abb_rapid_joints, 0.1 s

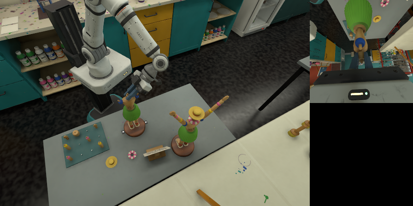R joints -4 20 112 -44 82 139, 461 -126 1061, -32 -71 -63, 91 -42 0, 16. Torso joints 487. Base. Camera 843 -414 1662, -35 46 -82, 79 61 1
MoveAbsJ [-3.8,20.1,111.5,-43.7,81.9,138.5], vmax, fine, tool0;
g_MoveTo 15.6;
Set_torso [486.7];
Set_base [0.0,0.0,0.0];

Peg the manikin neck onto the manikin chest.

MoveAbsJ [-3.7,20.2,111.7,-43.6,81.6,138.5], vmax, fine, tool0;
g_MoveTo 0.0;
Set_base [-0.2,0.0,0.0];
